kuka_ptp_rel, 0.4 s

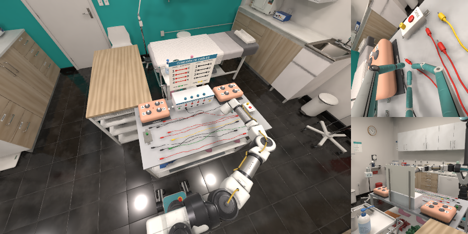R joints 94 68 -96 65 -135 58 72, 695 -749 43, 41 -65 -64, -35 54 -76, 19, tips 0 -22 200, 12 6 200, -11 6 200. Torso joints 258. Base. Camera 150 -31 969, 53 -14 -84, -27 -96 -1

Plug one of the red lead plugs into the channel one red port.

PTP_REL {A1 -2.24, A2 -1.26, A3 0.62, A4 -7.20, A5 3.20, A6 -7.60, A7 -6.05}
